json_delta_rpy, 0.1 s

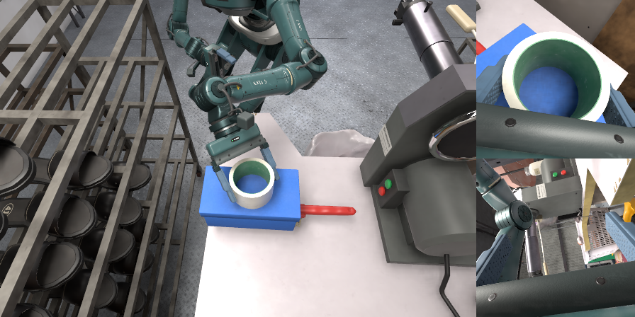R 256 255 102, -1 100 0, 0 0 -100, 110. L 523 635 201, 18 78 -60, 97 -24 -2, 94. Camera 710 829 730, -33 -43 -84, -74 67 -4

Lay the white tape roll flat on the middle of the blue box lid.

{"left": {"position": {"x": -0.5, "y": 0.1, "z": -1.0}, "grip": 0.76}}
